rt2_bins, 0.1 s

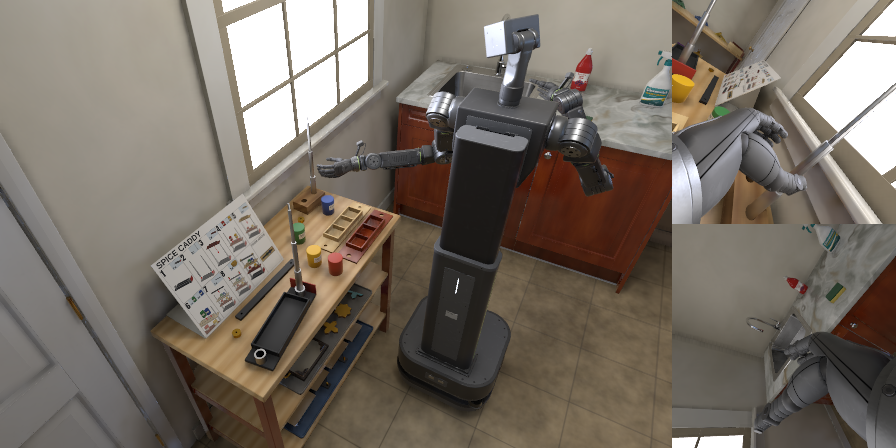R 487 -9 492, 34 93 9, 87 -28 -41, 81, tips 13 -10 103, 18 89 104, 3 90 105, -11 90 102, -24 88 86. L -11 658 213, 0 99 -11, 100 0 0, 56, tips 12 -5 105, 18 -73 106, 3 -74 105, -10 -74 102, -23 -75 91. Base. Camera -1317 -236 1217, 64 42 -64, 52 -85 -4

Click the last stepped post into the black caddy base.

0 128 128 128 128 128 128 0 128 128 128 128 128 128 128 128 128 128 128 128 128 128 128 126 131 121 131 129 121 79 128 128 128 128 128 128 128 128 128 128 128 128 128 128 128 128 128 128
